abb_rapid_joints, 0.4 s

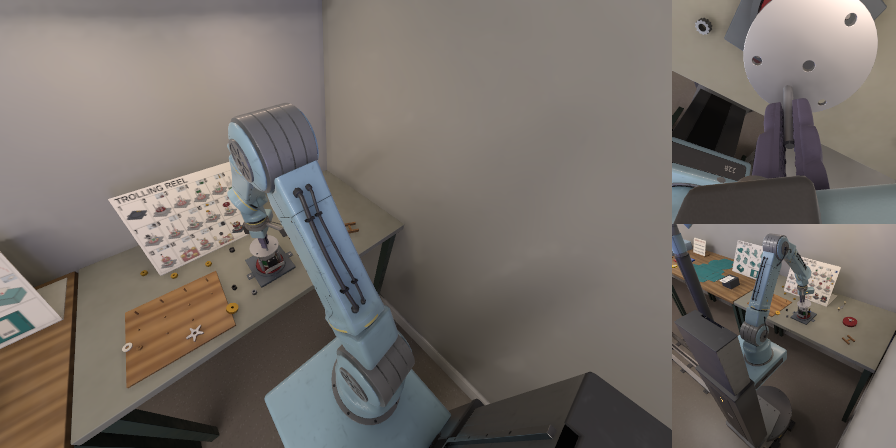R joints -6 29 -4 111 -9 47 -60, 526 28 954, 0 0 -100, 75 -66 0, 6. Torso joints 521. Base. Camera 5 135 1512, 57 -44 -70, -61 -79 0
MoveAbsJ [-6.2,28.9,-3.8,111.1,-9.3,46.7,-60.3], vmax, fine, tool0;
g_MoveTo 6.5;
Set_torso [521.1];
Set_base [0.0,0.0,0.0];

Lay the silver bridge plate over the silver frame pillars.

MoveAbsJ [-6.2,29.6,-3.7,111.5,-8.9,45.3,-59.9], vmax, fine, tool0;
g_MoveTo 0.0;
